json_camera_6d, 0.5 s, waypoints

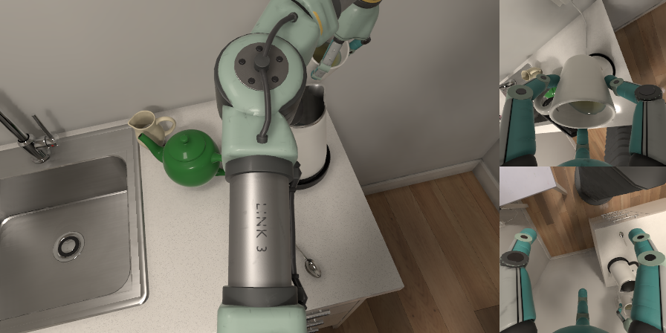R 368 71 304, 7 53 85, -84 -43 33, 142, tips 0 -82 147, 71 41 147, -71 41 147. L 136 -210 678, -22 33 92, 95 -13 27, 72, tips 0 44 146, 39 -23 146, -37 -22 146. Camera 790, -7 -52 -85
{"right": {"position": [0.368, 0.071, 0.304], "rotation": [-0.539, 0.734, -0.412, -0.840, -0.429, 0.334], "gripper": 0.142, "thumb": [0.000, -0.082, 0.147], "index": [0.071, 0.041, 0.147], "middle": [-0.071, 0.041, 0.147]}, "left": {"position": [0.136, -0.210, 0.678], "rotation": [-0.207, -0.934, 0.291, 0.953, -0.126, 0.275], "gripper": 0.072, "thumb": [0.000, 0.044, 0.146], "index": [0.039, -0.023, 0.146], "middle": [-0.037, -0.022, 0.146]}}

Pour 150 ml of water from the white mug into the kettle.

{"right": {"position": [0.368, 0.071, 0.304], "rotation": [-0.539, 0.735, -0.411, -0.840, -0.429, 0.333], "gripper": 0.142, "thumb": [0.000, -0.082, 0.147], "index": [0.071, 0.041, 0.147], "middle": [-0.071, 0.041, 0.147]}, "left": {"position": [0.122, -0.217, 0.686], "rotation": [-0.209, -0.934, 0.290, 0.954, -0.130, 0.270], "gripper": 0.058, "thumb": [0.000, 0.019, 0.139], "index": [0.005, -0.004, 0.133], "middle": [-0.005, -0.007, 0.133]}}
